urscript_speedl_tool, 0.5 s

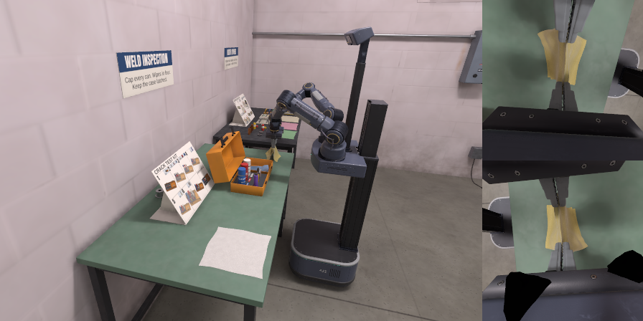R 270 692 1938, -9 93 -36, -97 0 24, 2. L 249 694 1852, 2 99 10, 97 0 -25, 2. Base. Camera 804, 1 40 92, 100 -2 0

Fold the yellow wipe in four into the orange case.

speedl(in_tool([0.053, 0.003, -0.077, 0.00, 0.00, 0.00]), a=5) # right
rq_move(248) # right
speedl(in_tool([-0.012, -0.003, -0.092, 0.00, 0.00, 0.00]), a=5) # left
rq_move(247) # left
set_base([0.000, 0.000, 0.000])
